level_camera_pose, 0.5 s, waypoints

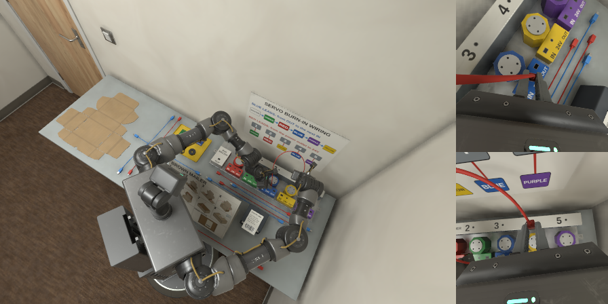R 477 1200 523, 29 82 50, 91 -7 -41, 14. L 329 1322 508, 57 82 -11, -19 0 -98, 14. Base. Camera 1404, 6 88 48, 100 -6 0
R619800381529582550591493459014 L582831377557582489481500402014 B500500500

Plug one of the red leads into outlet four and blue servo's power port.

R622823386530582549586500449000 L582830377557582489481500402000
